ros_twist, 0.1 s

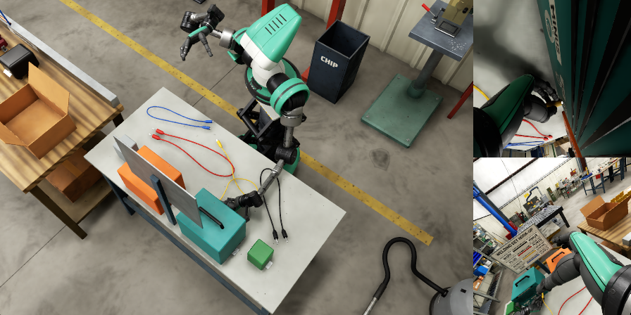R 376 -56 617, 39 85 -36, 91 -41 4, 96, tips 15 -12 123, 21 106 124, 4 106 125, -13 107 122, -28 104 102. L 561 382 58, 71 -69 -9, 5 -8 100, 9, tips 9 -35 123, 23 -56 124, 2 -61 124, -10 -43 56, -22 -42 51. Base. Camera 878 1104 1936, -25 -42 -87, -85 53 -1

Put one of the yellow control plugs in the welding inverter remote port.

right_twist: {linear: {x: 0.000, y: 0.000, z: 0.000}, angular: {x: 0.00, y: 0.00, z: 0.00}}
right_gripper: {position: 0.096}
right_thumb: {thumb_x: 0.000, thumb_y: 0.000, thumb_z: 0.000}
right_index: {index_x: 0.000, index_y: 0.000, index_z: 0.000}
right_middle: {middle_x: 0.000, middle_y: 0.000, middle_z: 0.000}
right_ring: {ring_x: 0.000, ring_y: 0.000, ring_z: 0.000}
right_little: {little_x: 0.000, little_y: 0.000, little_z: 0.000}
left_twist: {linear: {x: 0.000, y: 0.000, z: 0.000}, angular: {x: 0.00, y: 0.00, z: 0.00}}
left_gripper: {position: 0.000}
left_thumb: {thumb_x: 0.000, thumb_y: 0.000, thumb_z: 0.000}
left_index: {index_x: 0.000, index_y: 0.000, index_z: 0.000}
left_middle: {middle_x: 0.000, middle_y: 0.000, middle_z: 0.000}
left_ring: {ring_x: 0.000, ring_y: 0.000, ring_z: 0.000}
left_little: {little_x: 0.000, little_y: 0.000, little_z: 0.000}
cmd_vel: {linear: {x: 0.000, y: 0.000}, angular: {z: 0.00}}
